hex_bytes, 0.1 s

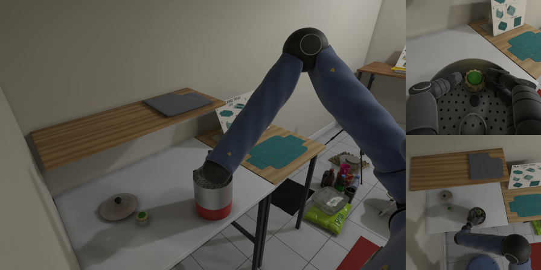R 14 678 855, -3 64 77, 100 -1 5, 51, tips 0 -37 176, 15 36 178, -15 37 178. Base. Camera 851, -2 49 87, 100 3 0

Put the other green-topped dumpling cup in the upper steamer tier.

88D80278F800800800A73800800800800800800800800800800800800
